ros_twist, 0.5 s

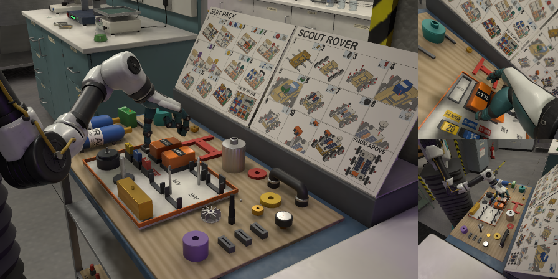R 429 -386 61, 0 -2 -100, 76 -65 2, 85, tips 15 -3 125, 24 97 126, 7 97 125, -10 41 64, -21 39 58. Base. Camera -560 -800 535, 87 26 -42, 28 -96 0

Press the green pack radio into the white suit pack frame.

twist: {linear: {x: 0.001, y: 0.001, z: 0.003}, angular: {x: 0.00, y: 0.00, z: 0.00}}
gripper: {position: 0.086}
thumb: {thumb_x: 0.000, thumb_y: 0.000, thumb_z: 0.000}
index: {index_x: 0.000, index_y: 0.000, index_z: 0.000}
middle: {middle_x: 0.000, middle_y: 0.000, middle_z: 0.000}
ring: {ring_x: 0.000, ring_y: -0.001, ring_z: 0.002}
little: {little_x: -0.001, little_y: 0.001, little_z: 0.002}
cmd_vel: {linear: {x: 0.000, y: 0.000}, angular: {z: 0.000}}
